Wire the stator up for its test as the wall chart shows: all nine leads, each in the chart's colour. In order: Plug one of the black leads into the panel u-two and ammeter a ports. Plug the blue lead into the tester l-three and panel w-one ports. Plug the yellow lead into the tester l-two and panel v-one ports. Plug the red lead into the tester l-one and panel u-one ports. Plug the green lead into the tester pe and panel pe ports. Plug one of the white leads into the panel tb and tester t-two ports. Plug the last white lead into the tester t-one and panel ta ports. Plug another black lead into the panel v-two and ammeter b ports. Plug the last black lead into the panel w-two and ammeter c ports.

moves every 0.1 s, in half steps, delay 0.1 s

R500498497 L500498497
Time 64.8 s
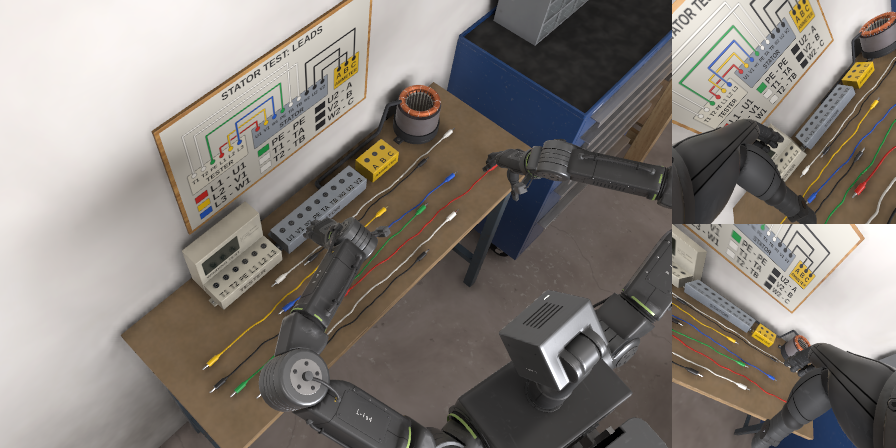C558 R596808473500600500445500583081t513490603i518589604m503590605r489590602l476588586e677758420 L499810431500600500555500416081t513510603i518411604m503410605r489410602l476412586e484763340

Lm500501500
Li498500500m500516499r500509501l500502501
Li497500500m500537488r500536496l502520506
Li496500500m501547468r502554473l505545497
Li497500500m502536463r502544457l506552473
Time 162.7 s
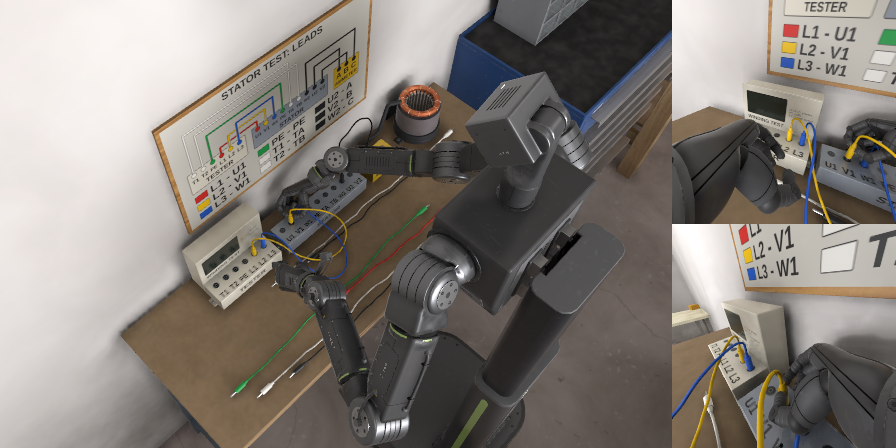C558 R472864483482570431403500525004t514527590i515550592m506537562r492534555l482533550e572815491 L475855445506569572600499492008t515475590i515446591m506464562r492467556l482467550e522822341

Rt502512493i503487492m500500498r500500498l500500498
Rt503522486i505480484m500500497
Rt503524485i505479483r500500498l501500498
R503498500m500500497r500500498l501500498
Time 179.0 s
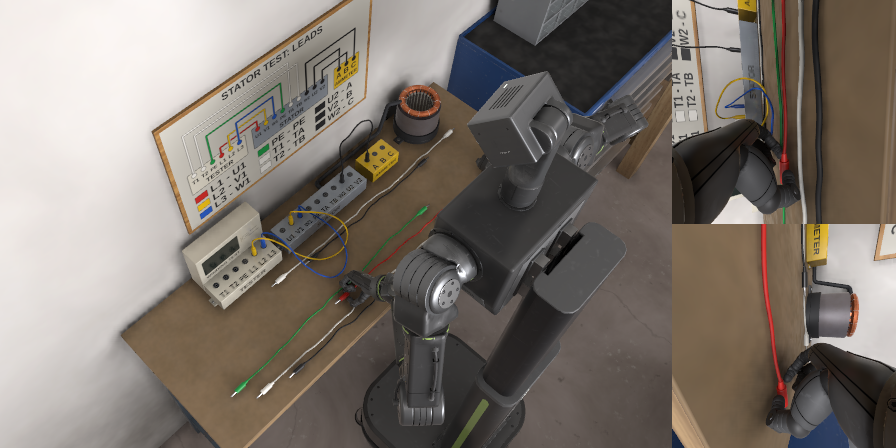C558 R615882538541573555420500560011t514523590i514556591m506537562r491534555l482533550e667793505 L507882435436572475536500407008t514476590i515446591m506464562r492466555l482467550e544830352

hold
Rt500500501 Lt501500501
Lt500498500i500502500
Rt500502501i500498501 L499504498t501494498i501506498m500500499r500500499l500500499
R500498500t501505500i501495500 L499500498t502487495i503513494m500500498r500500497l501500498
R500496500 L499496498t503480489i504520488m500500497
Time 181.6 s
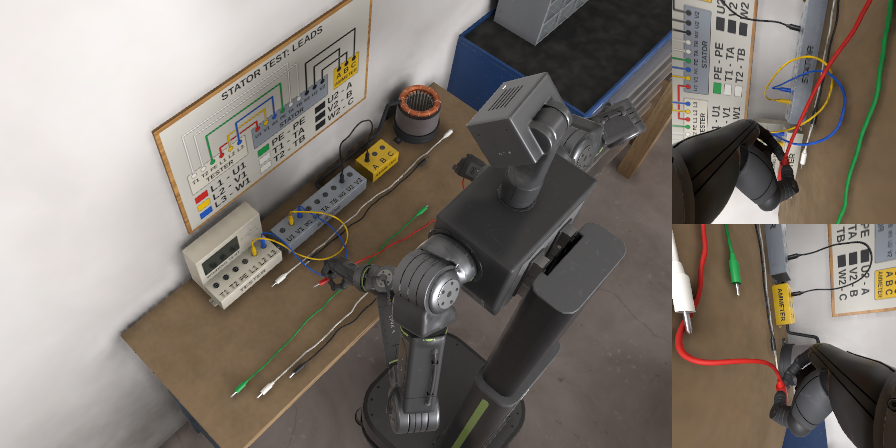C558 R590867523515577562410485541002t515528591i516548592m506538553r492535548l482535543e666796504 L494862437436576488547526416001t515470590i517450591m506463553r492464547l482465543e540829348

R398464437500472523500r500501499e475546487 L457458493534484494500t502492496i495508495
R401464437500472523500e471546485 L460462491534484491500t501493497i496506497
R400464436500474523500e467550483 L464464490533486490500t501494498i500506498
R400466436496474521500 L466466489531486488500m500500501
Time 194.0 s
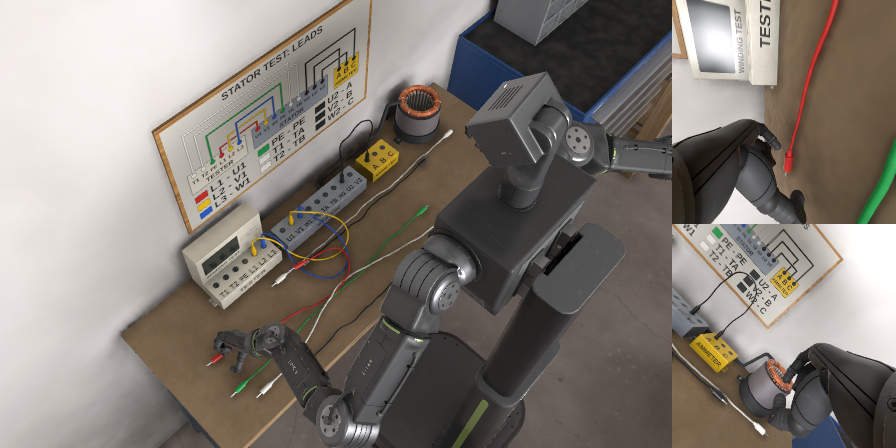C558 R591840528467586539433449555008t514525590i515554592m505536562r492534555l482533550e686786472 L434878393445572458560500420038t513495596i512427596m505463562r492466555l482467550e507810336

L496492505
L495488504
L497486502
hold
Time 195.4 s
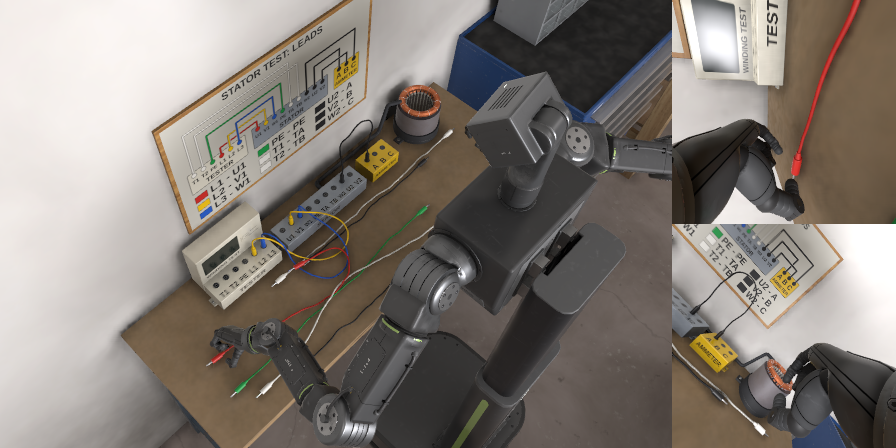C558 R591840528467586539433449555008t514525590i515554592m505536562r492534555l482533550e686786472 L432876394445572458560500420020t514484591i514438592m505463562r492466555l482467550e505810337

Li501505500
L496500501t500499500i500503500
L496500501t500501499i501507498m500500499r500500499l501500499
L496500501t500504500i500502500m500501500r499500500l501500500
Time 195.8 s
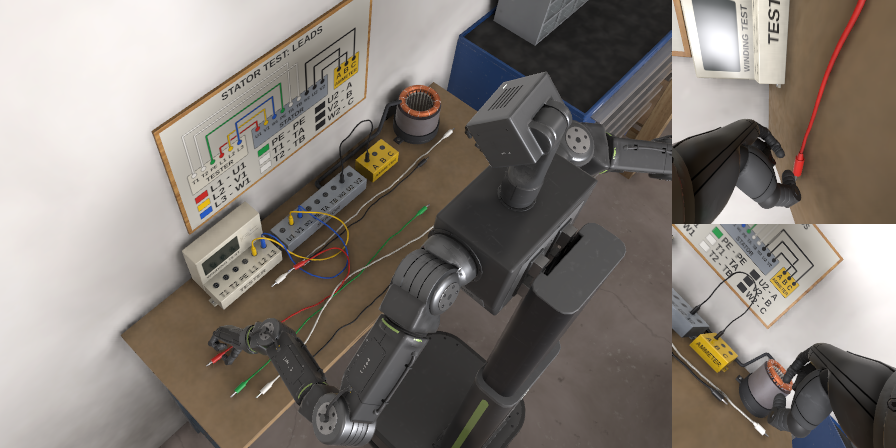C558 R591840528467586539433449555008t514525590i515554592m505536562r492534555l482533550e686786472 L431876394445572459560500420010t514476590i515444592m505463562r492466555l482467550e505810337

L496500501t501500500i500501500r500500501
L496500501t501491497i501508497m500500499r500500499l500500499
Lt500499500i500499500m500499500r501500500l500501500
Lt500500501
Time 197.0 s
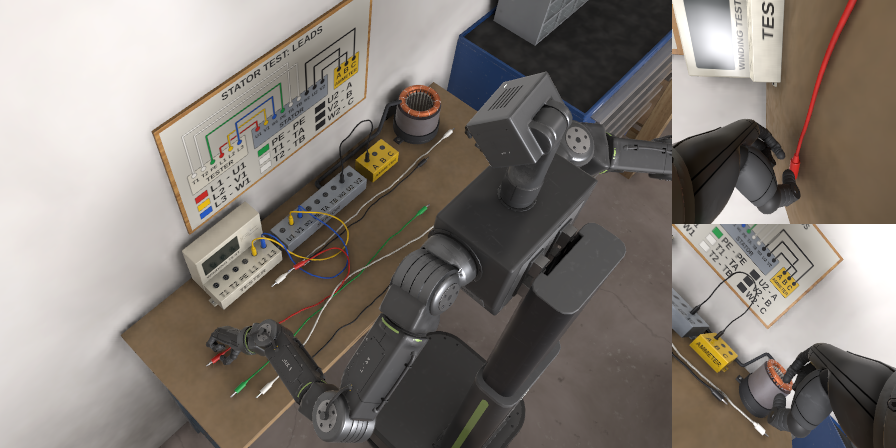C558 R591840528467586539433449555008t514525590i515554592m505536562r492534555l482533550e686786472 L430879394445572458560500420008t515475591i515446592m505463562r492466556l482467550e505811339

hold
L502508499
hold
R500500500
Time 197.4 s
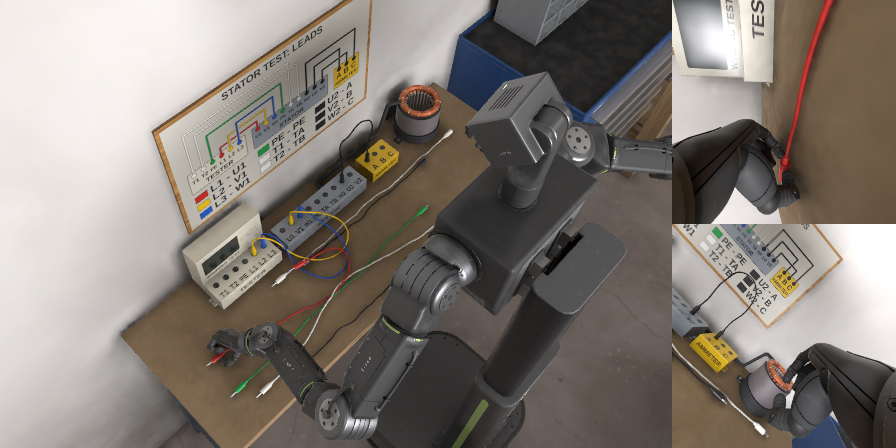C558 R592840528467586539433449555008t514525590i515554592m505536562r492534555l482533550e686786472 L430882394445572459560501420008t514475590i515446592m505463562r492466556l482467550e506813340

hold
L500502500t501497500i500503500
L500498500t501495500i501505500
L500496500
L500494497i501505500
Lt500503500i500501500
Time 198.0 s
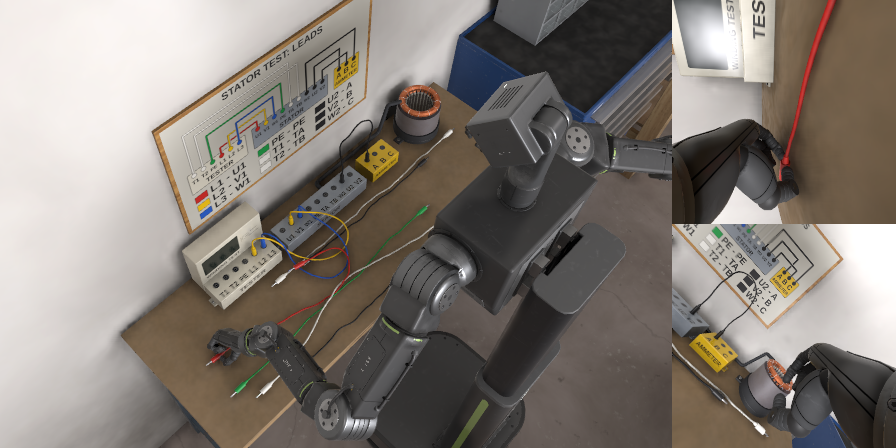C558 R592840528467586539433449555008t514525590i515554592m505536562r492534555l482533550e686786472 L430881395445572459560500420002t515471590i515449592m505463562r492466556l482467550e506813340

L502488499t501494496i502509495m500500499r500500499l500500499
L501480502t502485490i503516489m500500497r500500497l500500498
L504470505t503478485i504520484l501500498
L506466505t503479486i504519485m500500497l501500498
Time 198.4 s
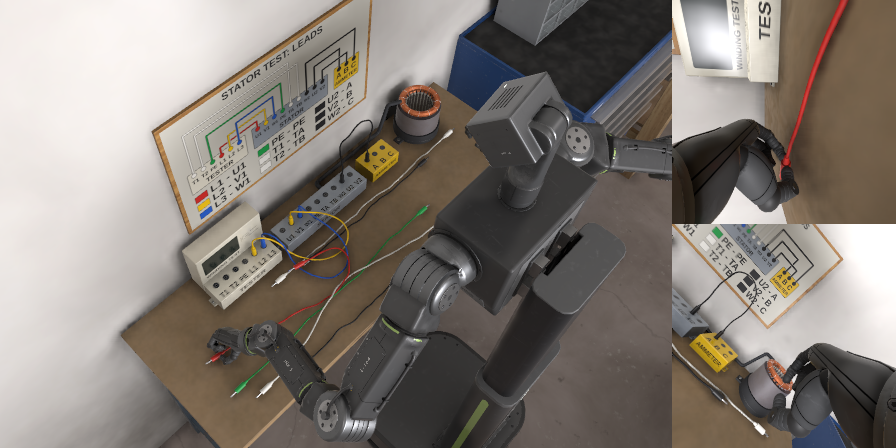C558 R592840528467586539433449555008t514525590i515554592m505536562r492534555l482533550e686786472 L430879394445572459560501420002t515472590i516451591m505463561r492466555l482467549e505812339

L506474505t503477485i504521485m500500497r500500498l501500498
Lr500500498
Lt503477483i505521484m500500497r500500498l500500498
Lr500500498l500500498
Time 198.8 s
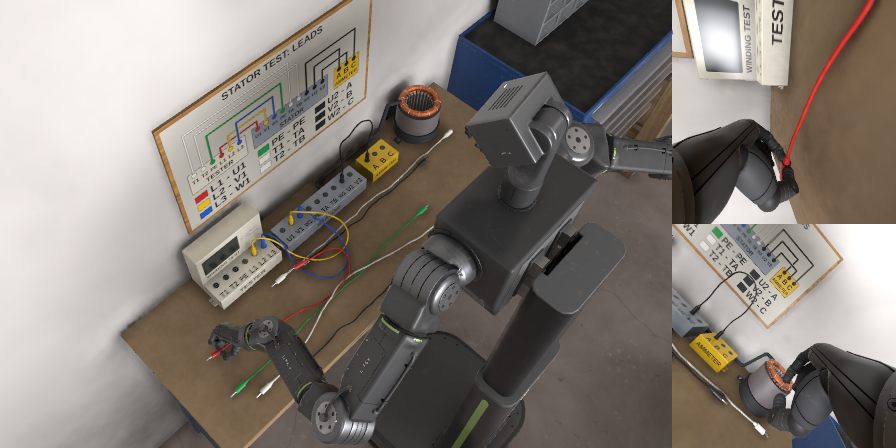C558 R592840528467586539433449555008t514525590i515554592m505536562r492534555l482533550e686786472 L431875395445572459560500420001t515471591i515451592m505463557r492466552l483467547e505810337

hold
L499498496500498500500m500500498r500500498l500500498
L488494474498496501500
L476490453495494504500
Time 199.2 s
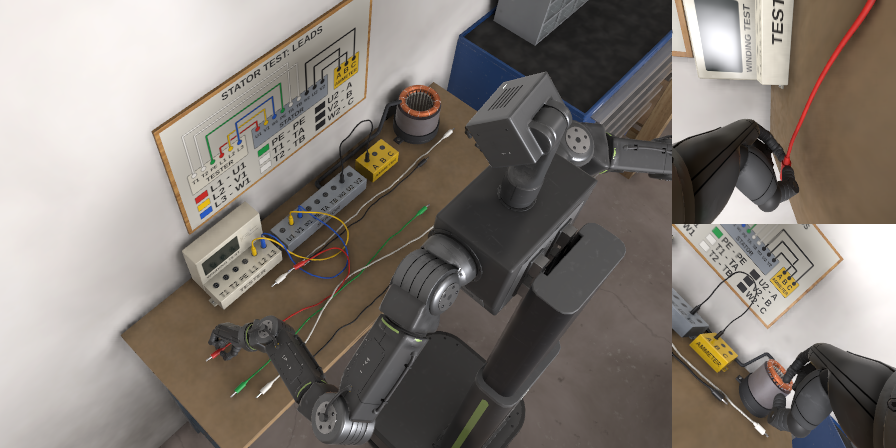C558 R592840528467586539433449555008t514525590i515554592m505536562r492534555l482533550e686786472 L430875395445572458561500421001t516471591i515451592m505463555r492466549l482467545e505810337

L467488437493492508500m500499499r499499499l500499499e490474480
L463486433493492508500e491474482
L463486433493492508500e494476482
L463486433493492508500e496478485
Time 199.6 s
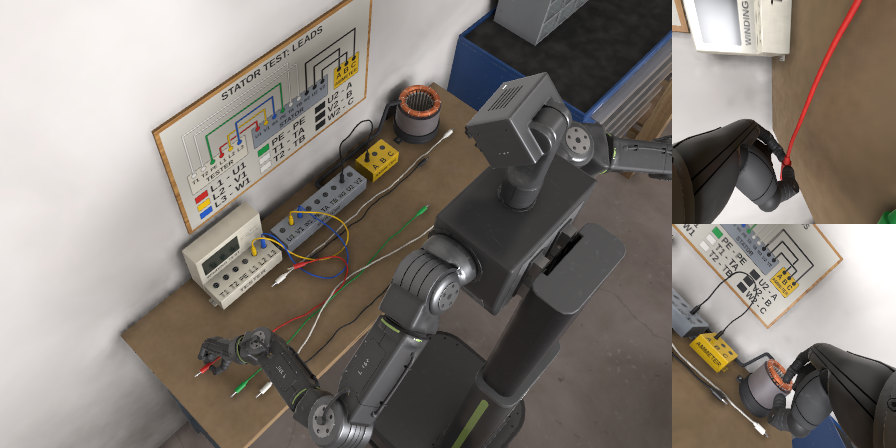C558 R591840528467586539433449555008t514525590i515554592m505536562r492534555l482533550e686786472 L424873384444569453564500423002t516471591i515451592m505462553r491466548l482466544e503806334

L465486431493492508500m500500499r500499499l500499499
L464486434493492508500
L464486434492492506500
L463484433492492506500
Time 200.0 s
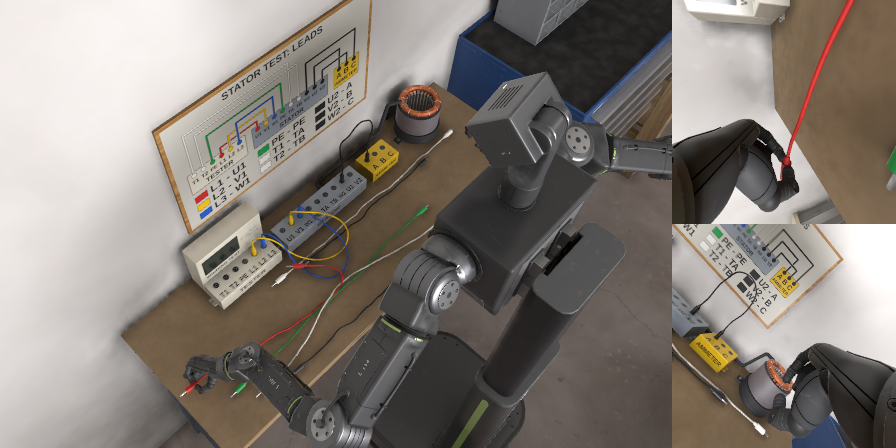C558 R592840528467586539433449555008t514525590i515554592m505536562r492534555l482533550e686786472 L418870371444564448568500427002t516471591i515451592m505462552r491465547l482465543e503802332

L463482435494492505500
L461480437495494506500
L459478438
L458474439
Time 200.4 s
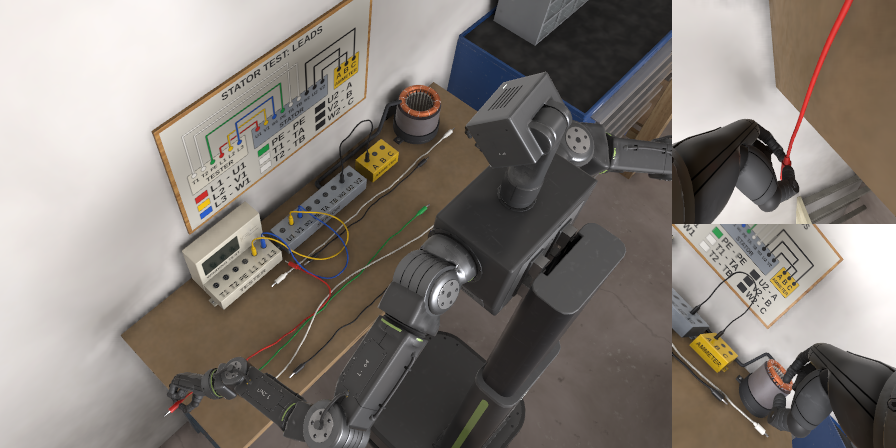C558 R591840528467586539433449555008t514525590i515554592m505536562r492534555l482533550e686786472 L410867359444560443571500430002t516471591i515451592m505462552r491465547l482465543e501799330

L458472439
L456472440
L458472442
L458470442
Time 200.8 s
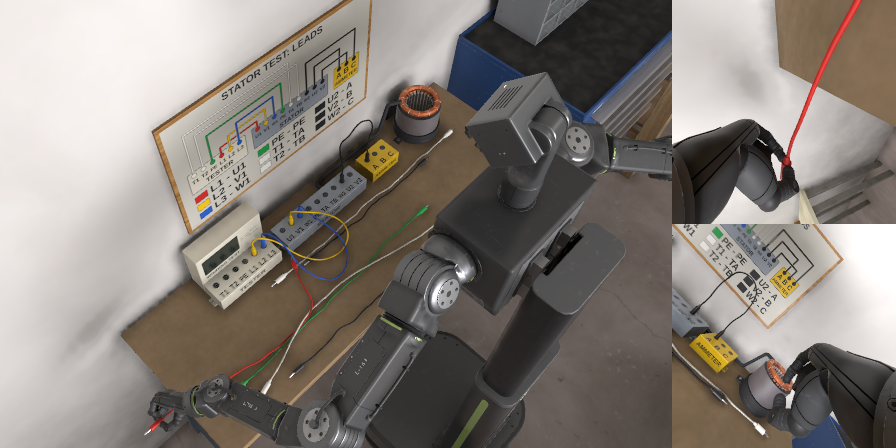C558 R591840528467586539433449555008t514525590i515554592m505536562r492534555l482533550e686786472 L402862348444560443571500430002t516471591i515451592m505462552r491465547l482465543e499794329

L458470442
L456470440
L456470443
L458470442
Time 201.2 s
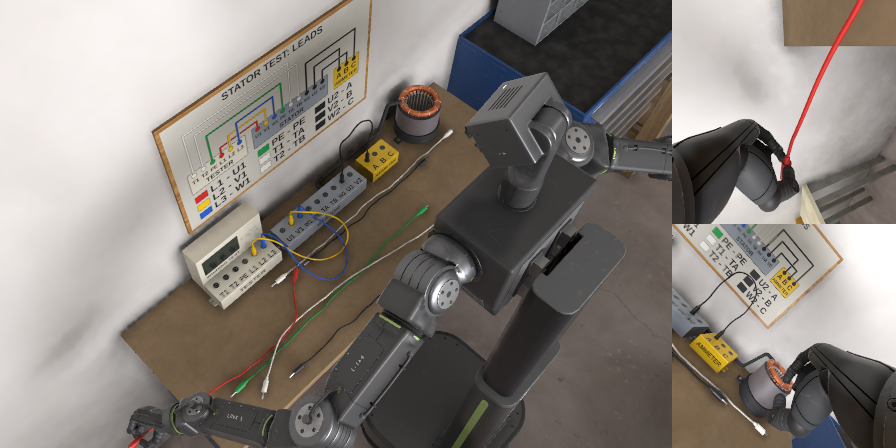C558 R591840528467586539433449555008t514525590i515554592m505536562r492534555l482533550e686786472 L394857338444560443571500430002t516471591i515451592m505462552r491465547l482465543e496790329

L458470442
L458472442
L456472443
L458472446
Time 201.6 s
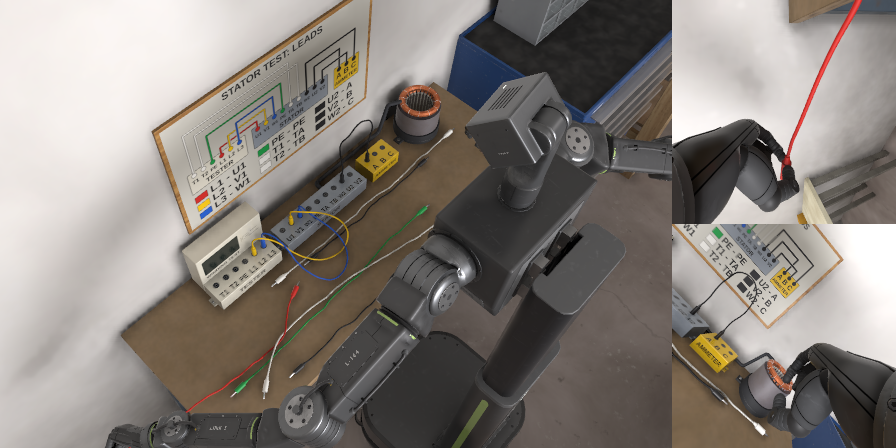C558 R591840528467586539433449555008t514525590i515554592m505536562r492534555l482533550e686786472 L387853328444560443571500430002t516471591i515451592m505462552r491465547l482465543e491787332

L472478464
L488486481
hold
hold
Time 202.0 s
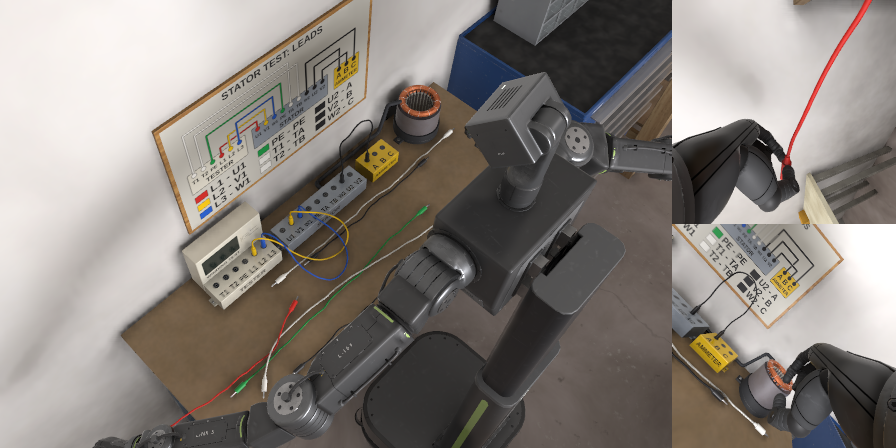C558 R591840528467586539433450555008t514525590i515554592m505536562r492534555l482533550e686786472 L381849321444560443571500430002t516471591i515451592m505462552r491465547l482465543e486786336

hold
hold
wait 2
L510488513501506507500t500480485i504519487r500499499
L516470521499512516500t500482487i504517489
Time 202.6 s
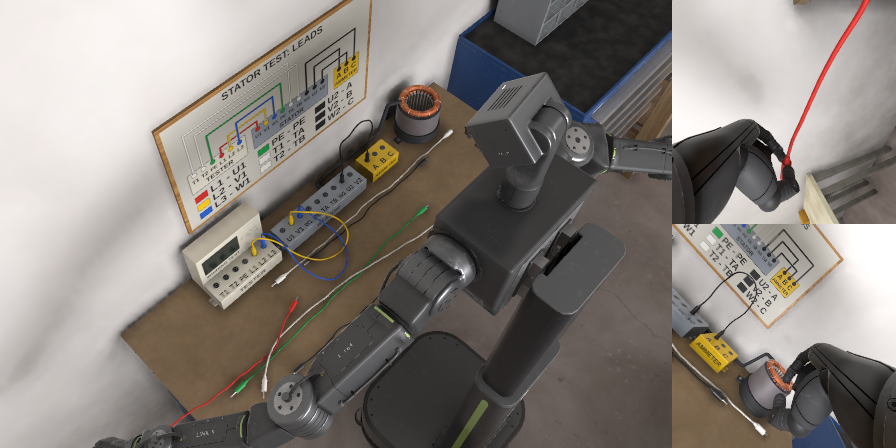C558 R591840528467586539433449555008t514525590i515554592m505536562r492534555l482533550e686786472 L381849321444560443571500430002t516471591i515451592m505462552r491465547l482465543e486786336

L520454520499516521500t499484488i503515490
L523440520498520527500t500485489i503515490
L527432525497524532500t500485490i503514491
L529426528497528535500t502486492
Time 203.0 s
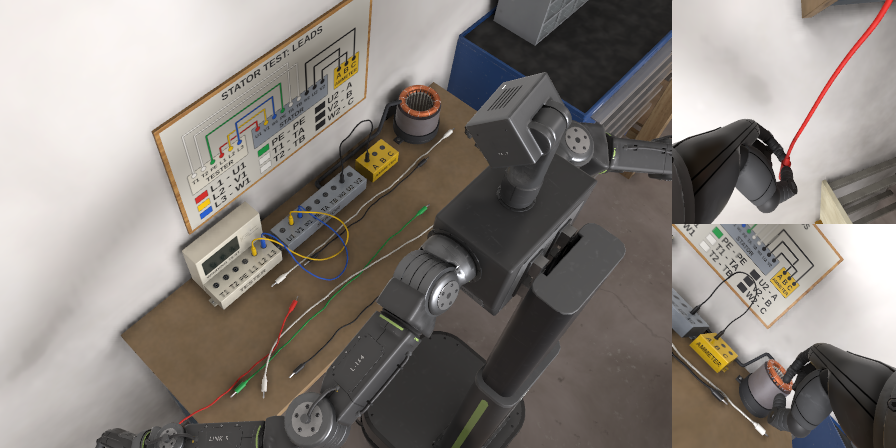C558 R591840528467586539433449555008t514525590i515554592m505536562r492534555l482533550e686786472 L383844324435555447566506425002t514471590i515451592m505462552r492464547l482465542e495789329

L530424530497528538500
L534422534499526538500t503487493
L536420540499526538500
L539418543499524538500t504487493i503513492
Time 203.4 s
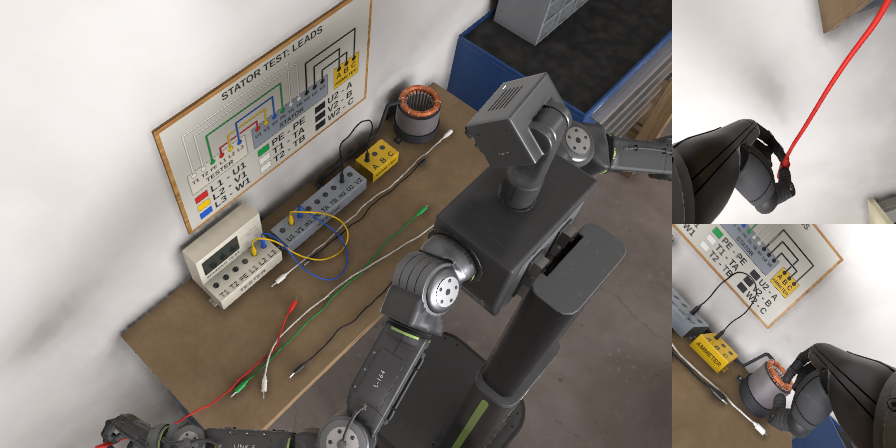C558 R591839528467586539433449555008t514525590i515554592m505536562r492534555l482533550e686786472 L388831330417539459550517415001t512471589i515451592m505462552r492464547l482465542e508798325

L541416547501522537500
L542416548503520536500i503513492
L544416550504518535500t504487493
L545418551507518532500
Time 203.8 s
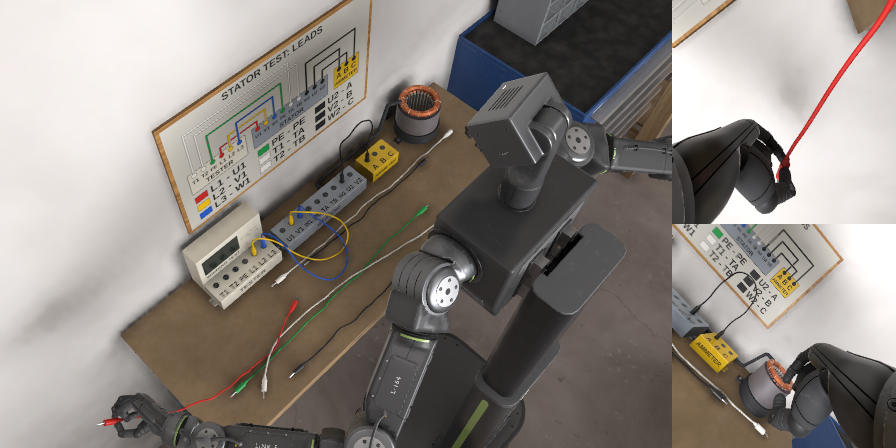C558 R591840528467586539433449555008t514525590i515554592m505536562r492534555l482533550e686786472 L395814339405517473531527409001t512471589i515452592m505462552r492464547l482465542e517805326

L544418554508516529500
L546420556510518525500
L547422557512518521500
L548422556513518517500
